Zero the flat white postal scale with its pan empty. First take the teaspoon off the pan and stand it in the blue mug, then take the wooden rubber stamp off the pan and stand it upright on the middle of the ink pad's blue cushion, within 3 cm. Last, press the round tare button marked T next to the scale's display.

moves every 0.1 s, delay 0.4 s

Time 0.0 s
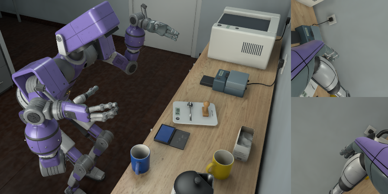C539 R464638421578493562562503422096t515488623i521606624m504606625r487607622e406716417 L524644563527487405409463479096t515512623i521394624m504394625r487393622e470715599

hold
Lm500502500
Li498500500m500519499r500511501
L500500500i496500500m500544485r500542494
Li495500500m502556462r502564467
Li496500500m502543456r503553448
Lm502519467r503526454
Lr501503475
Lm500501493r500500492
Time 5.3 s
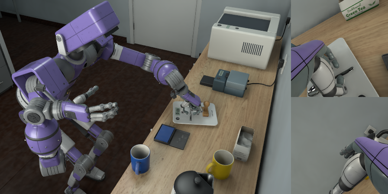C539 R464638421578493562562503422096t515488623i521606624m504606625r487607622e406716417 L553727497494600501401494509011t517472606i518435607m506456574r490460566e504693568

hold
Li500499501
hold
Lt500497500i500502501
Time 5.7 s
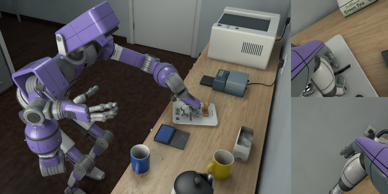C539 R464638422578493562562503422096t515488623i521606624m504606625r487607622e406716417 L553730497495600500401495509011t517472606i518435607m506456574r490460566e503695568

Lt500495500i500504501
Li500505500
Li501505500
Lt500498500i501505500
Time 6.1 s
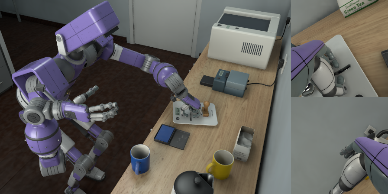C539 R464638422578493562562503422096t515488623i521606624m504606625r487607622e406716417 L553730497495600500401495509011t517472606i518435607m506456574r490460566e503695568

Li501505500
Lt500498500i500505500
Lt500497500i500505500
Lt500497500i500504501
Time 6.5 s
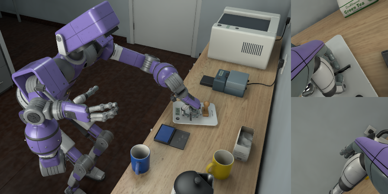C539 R464638422578493562562503422096t515488623i521606624m504606625r487607622e406716417 L553730497495600500401495509003t518467606i518440608m506457574r490460566e503695568

Lt500497500i500504500
Lt500500499i500501499
Lt501498498i501503498m500500498r500500498
Lm500500497r500500497e501497502
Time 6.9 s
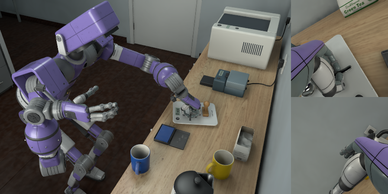C539 R464638422578493562562503422096t515488623i521606624m504606625r487607622e406716417 L553730497495600500401495509000t517464607i519445608m506457574r490460566e503695568

L500497500t500496498i500504498m500500497
L500492501499501500500i500503499m500500497r500500497
L500485501496502501500m500500497r500500497
L501479501494504502500t500495498i501504498m500500497
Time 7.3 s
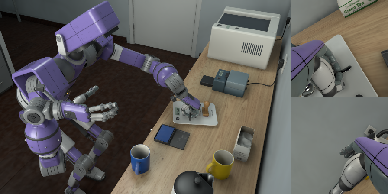C539 R464638422578493562562503422096t515488623i521606624m504606625r487607622e406716417 L553730497495600500401495509000t518464606i519446607m506456572r490460564e503694568

L500473499491506503500m500500497r500500497
L499469495488508504500
L494467484486509504500m500500497r500499497
L488468472486509504500
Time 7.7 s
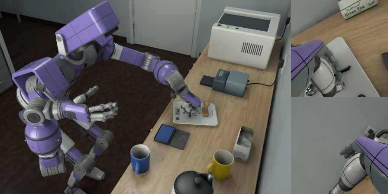C539 R464638422578493562562503422096t515488623i521606624m504606625r487607622e406716417 L553724497493600496401494512000t517464606i519446608m506456569r490460561e504692571

L484471462487508505500m500500497r500499498
L483474458488508505500e506496478
L483475456488508504500
L482476457488507504500m500499499r500499499
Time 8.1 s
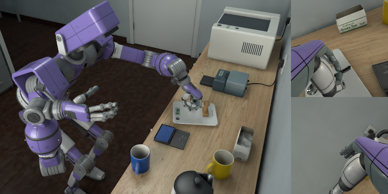C539 R464638422578493562562503422096t515488623i521606624m504606625r487607622e406716417 L550711490486597479404492526000t517464606i519446608m506456565r490459558e504690571

L480477458488507504500
L478478458487508504500
L474479459487508504500
L471481462487508504500
